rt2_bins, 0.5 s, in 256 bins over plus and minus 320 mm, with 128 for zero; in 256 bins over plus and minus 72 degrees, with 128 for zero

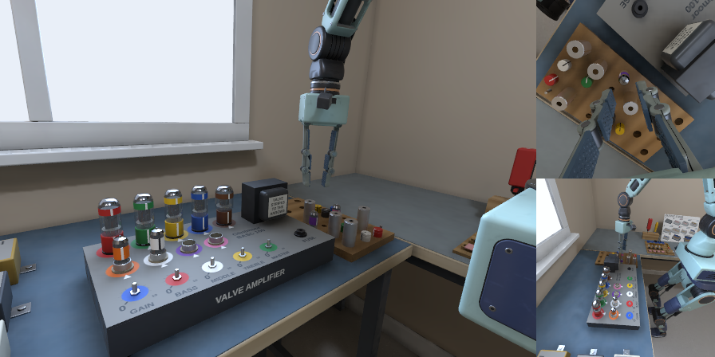R 470 -88 152, 0 1 -100, 54 84 1, 32. Base. Camera 51 382 297, 76 -60 -24, -61 -79 5

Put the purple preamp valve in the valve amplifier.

0 128 127 111 128 128 128 195 128 128 128
